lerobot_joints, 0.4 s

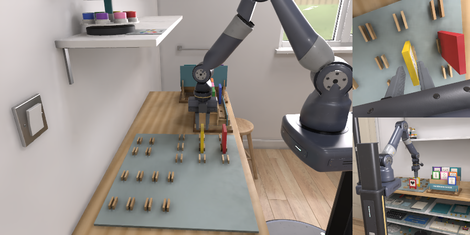R joints 21 46 96 1 38 -104, 457 -149 113, 0 1 -100, -99 13 0, 26. Torso joints 591. Base. Camera 595 812 581, -3 -91 -40, -100 5 -2
{"j1.pos": 20.8, "j2.pos": 45.9, "j3.pos": 96.2, "j4.pos": 0.5, "j5.pos": 37.9, "j6.pos": -103.9, "grip.pos": 24, "t1.pos": 590.6, "forward.pos": 0.0, "left.pos": 0.0, "turn_left.pos": 0.0}

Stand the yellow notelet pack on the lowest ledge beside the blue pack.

{"j1.pos": 20.8, "j2.pos": 47.1, "j3.pos": 96.2, "j4.pos": 0.5, "j5.pos": 36.6, "j6.pos": -104.0, "grip.pos": 24, "t1.pos": 590.7, "forward.pos": -0.1, "left.pos": 0.0, "turn_left.pos": 0.0}
